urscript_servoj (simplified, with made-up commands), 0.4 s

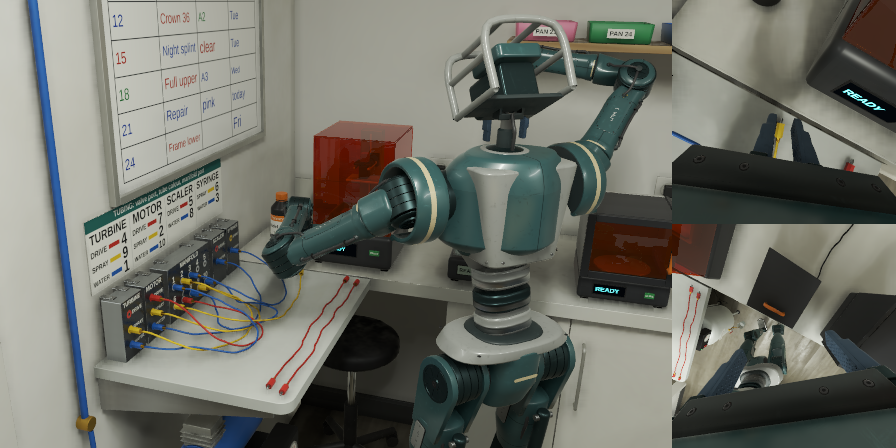R joints -12 133 44 109 139 -96 44, 334 -250 428, 0 0 -100, 0 -100 0, 110. L joints 46 41 -49 86 55 -65 6, 594 234 55, 46 -22 -86, -44 -90 0, 22. Torso joints 500. Base. Camera -1064 913 773, 85 -41 -33, -42 -91 2
right: servoj([-0.2052, 2.3260, 0.7593, 1.9088, 2.4195, -1.6713, 0.7633])
right: rq_move(0)
left: servoj([0.8072, 0.7187, -0.8537, 1.5031, 0.9521, -1.1406, 0.1075])
left: rq_move(205)
set_torso([0.500])
set_base([0.000, 0.000, 0.0000])

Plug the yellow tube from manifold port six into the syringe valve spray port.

right: servoj([-0.2061, 2.3257, 0.7589, 1.9080, 2.4189, -1.6713, 0.7623])
left: servoj([0.7238, 0.7452, -0.8578, 1.5144, 0.9232, -1.0626, 0.1134])
